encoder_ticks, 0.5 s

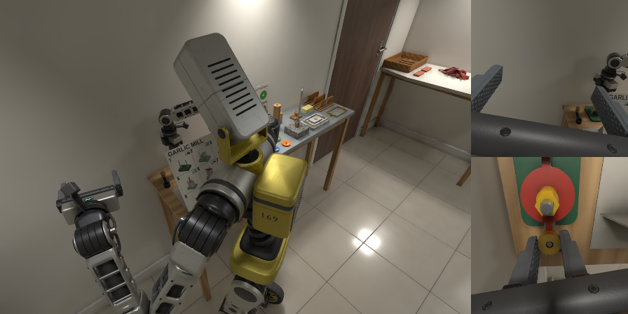R joints 93 41 -109 74 97 -74 -41, 533 -272 133, 0 0 -100, -96 29 0, 25. L joints 18 31 27 143 -104 76 -6, 395 219 439, 79 -62 -7, -62 -78 -8, 110. Torso joints 479. Base. Camera -168 489 898, 33 -70 -63, -91 -41 -3
3107,2512,803,2891,3155,1205,1580,25,2258,2403,2361,3673,870,2917,1984,110,479,0,0,2048

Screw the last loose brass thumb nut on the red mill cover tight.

3121,2506,781,2889,3172,1216,2275,12,2260,2405,2360,3672,870,2917,1986,110,478,0,0,2048
